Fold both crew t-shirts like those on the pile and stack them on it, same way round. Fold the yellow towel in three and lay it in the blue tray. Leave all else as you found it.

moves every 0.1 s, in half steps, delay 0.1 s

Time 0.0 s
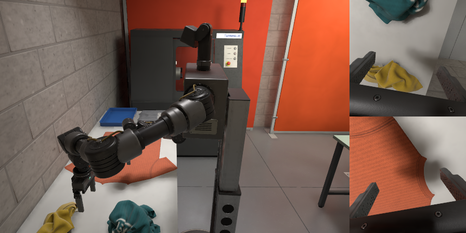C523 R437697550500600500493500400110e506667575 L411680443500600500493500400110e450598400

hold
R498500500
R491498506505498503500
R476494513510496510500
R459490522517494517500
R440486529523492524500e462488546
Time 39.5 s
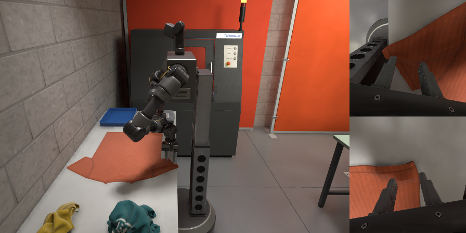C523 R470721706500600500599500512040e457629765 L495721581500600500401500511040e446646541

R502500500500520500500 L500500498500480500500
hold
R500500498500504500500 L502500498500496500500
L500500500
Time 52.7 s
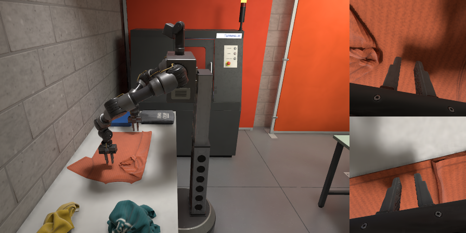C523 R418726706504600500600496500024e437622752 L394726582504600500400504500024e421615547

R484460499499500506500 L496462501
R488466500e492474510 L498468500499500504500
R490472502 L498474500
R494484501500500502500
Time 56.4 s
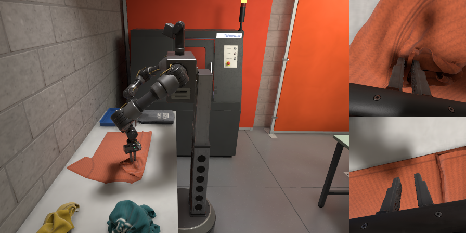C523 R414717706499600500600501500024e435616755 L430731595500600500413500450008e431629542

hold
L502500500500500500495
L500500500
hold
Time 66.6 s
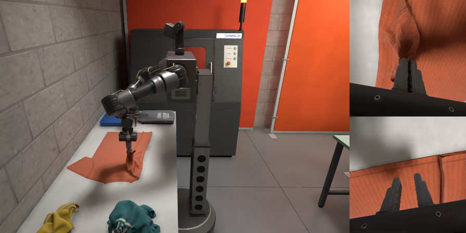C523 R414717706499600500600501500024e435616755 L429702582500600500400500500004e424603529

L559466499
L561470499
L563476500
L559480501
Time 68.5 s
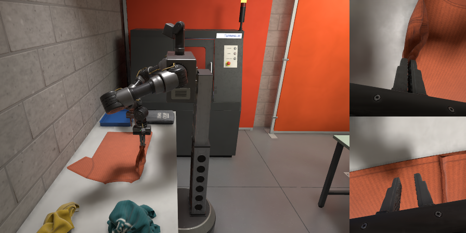C523 R414717706499600500600501500024e435616755 L450692582500600500400500500004e421602533

L459516500501500494500e508490476
L449520499500500492500
L443526499500498490500
L443532499500498490500
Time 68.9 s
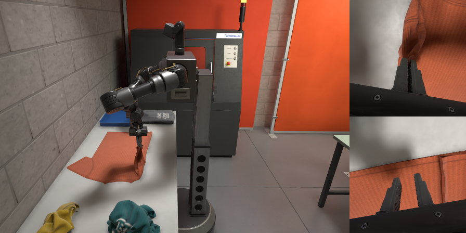C523 R414717706499600500600501500024e435616755 L444695582504600500400504500004e422601530

L443538499502500487500
L445542498501500486500
L447546498501500484500
L451550499499500484500
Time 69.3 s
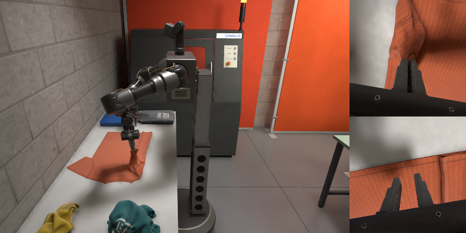C523 R414717706499600500600501500024e435616755 L433701582513599500401513500004e423602529

L455554498499500484500
L459556500499500482500
L463558499501500482500
L469558500500500480500e489534563
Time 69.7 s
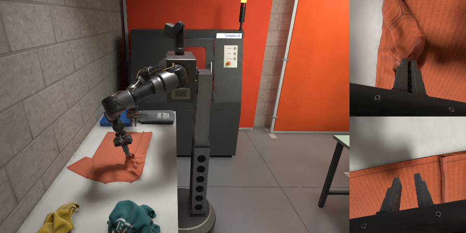C523 R414717706499600500600501500024e435616755 L424712582524597500403524500004e422608536

L473558499500500480500e491536571
L478556500501500482500
L482546499499500486500
L488536500500500488500
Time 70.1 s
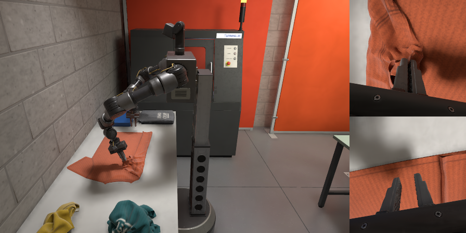C523 R414717706499600500600501500024e435616755 L419723582537593500407537500004e421615548

L494520499
hold
hold
hold
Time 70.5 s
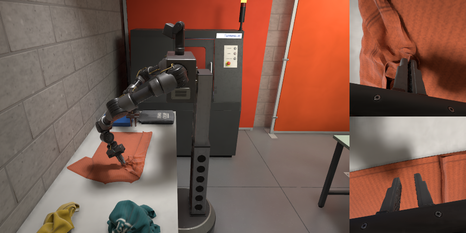C523 R414717706499600500600501500024e435616755 L417728582542591500409542500004e421619556

hold
L494504499498500502500
L488508500499498506500
L484512501499498506500
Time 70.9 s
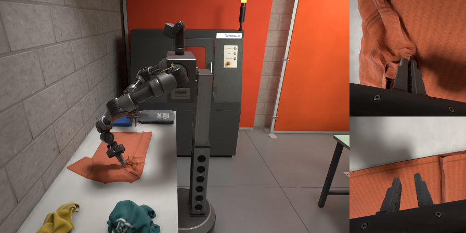C523 R414717706499600500600501500024e435616755 L417728582542591500409542500004e421619556

L486512499499500506500
L490508500
hold
L498500500500500502500
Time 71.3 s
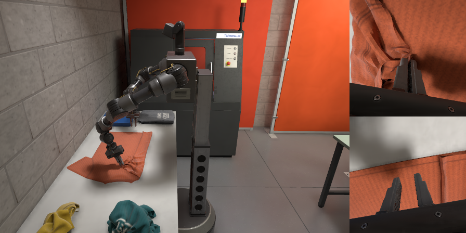C523 R414717706499600500600501500024e435616755 L414730582538592500408538500004e421620557

hold
hold
hold
hold
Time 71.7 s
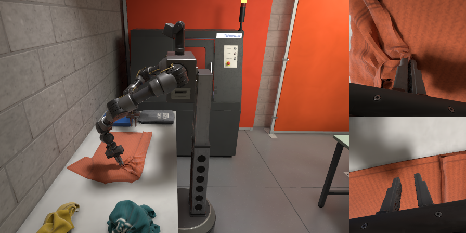C523 R414717706499600500600501500024e435616755 L414730582537593500407537500004e421620557

R496498499500500498511 L496496501501500506531
R494494499 L492492501501500516500
R487486498 L484480501500500524500
R486476499 L478466502501500526500
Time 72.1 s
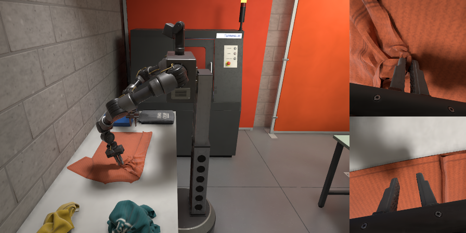C523 R413716706500600499600500500035e435616754 L413729582531595500405531500017e421619554

R484466499 L472448503501500526500
R484458499 L468434504501500526500
R482452501 L467426506500502522500e491442461
R478450500502502500500 L469426506501504518500e489442472
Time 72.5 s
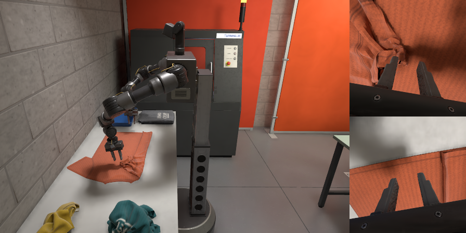C523 R410710706500600499600500500035e433613755 L407719582514599500401514500035e421611543

R480450500 L473428507500506512500
R480450500 L475430507500508508500
R478448502500500500500e484456503 L475430507501510506500
R478448502e479448498 L475430507501512504500
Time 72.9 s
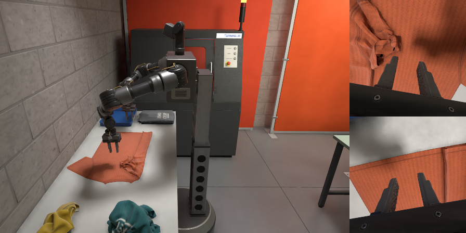C523 R406700706500600500600500500035e431607755 L402705584506600500400506504035e419601539

R478444500e482448499 L475428509501512504500
R480444500e484448499 L476430511501512504500
R480446500e486448499 L478434510499510504500
R480450502e487452498 L479438510499510504500
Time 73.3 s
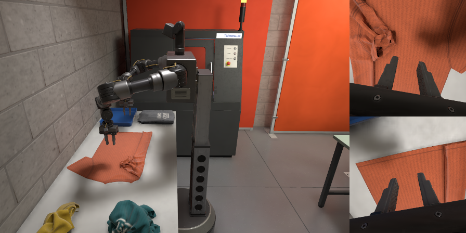C523 R402690706500600500600500500035e427598755 L397691585503600500401503512035e417591538

R484460501e489462496 L485450507501508504500
R488468502e494470499 L489462504
R494482499e496480499 L493478503500502502500
hold
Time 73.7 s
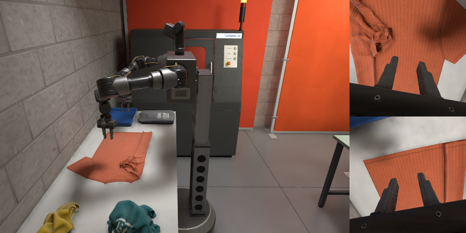C523 R399682706500600500600500500035e425590754 L394682587501600501401500516035e416584538

R500500500 L500500500
hold
hold
hold
B501500500
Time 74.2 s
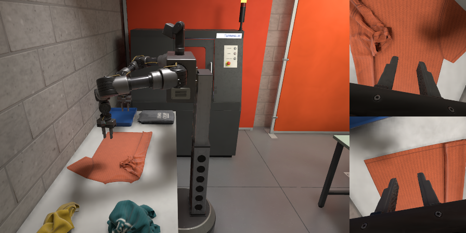C523 R399682706500600500600500500035e425589754 L394682587500600500401500517035e416583538

B509500500
B523500500
B537500499
B542500499
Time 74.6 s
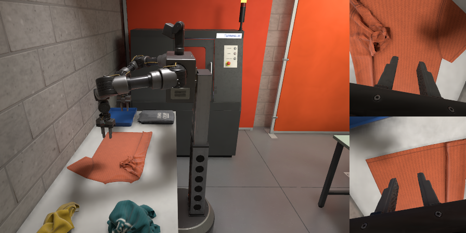C523 R396681706500600500600500500035e421589754 L391681587499600500401499517035e412583538

B536500499
B522500500
hold
hold
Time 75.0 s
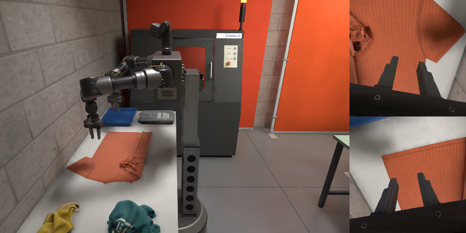C523 R377683706502600500600498499035e407589754 L373683587501600500401501517035e397583538

hold
hold
hold
hold
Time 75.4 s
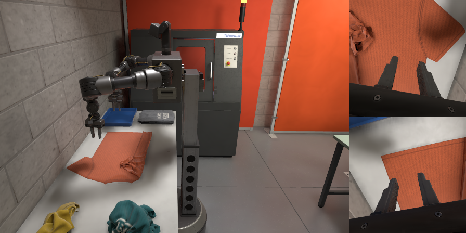C523 R382681706500600500600500500035e408588755 L377681587500600500401500517035e398583537

hold
hold
hold
hold
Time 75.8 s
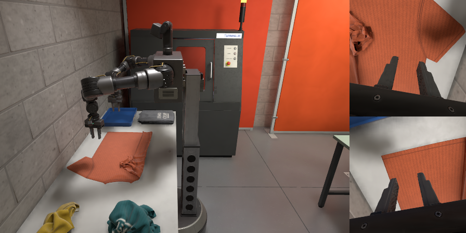C523 R379683706501600500600499500035e407589754 L374683587501600500401501517035e397583538

hold
R504498499 L504498499
R494510499e500508500 L494510499e500508500
R492524500e500520500 L492524500e500520500
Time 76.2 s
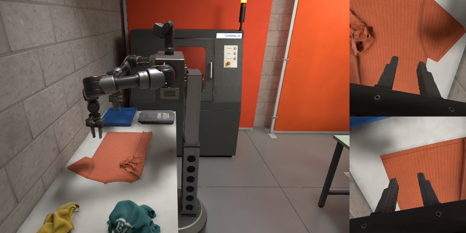C523 R381681706500600500600500500035e407589754 L377681587500600500401500517035e397583538

R498536500e500534500 L498536500e500534500
R502544500e500544500 L504544501e500546502
R504552499e500550498 L504552501e500552502
R502550500e500548498 L502550500e500550502
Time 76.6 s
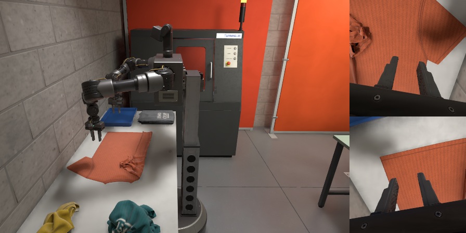C523 R380688706501600500600499500035e407594754 L375688587500600500401500517035e397589538

R500546500e500544500 L498546498e500544500
R498546500e500544500 L498546498e500544500
R500544500e500544500 L500546500e500544500
R500542500e500544500 L502542500e500544500
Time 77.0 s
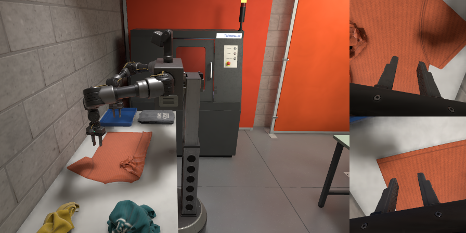C523 R380697706500600500600500500035e407603754 L375697587500600500401500517035e397598538

R502540500e500544500 L502540502e500542500
R500540500e500542500 L500540500e500542500
R500542500e500542500 L500544500e500542500
R500542500e500542500 L500542500e500542500
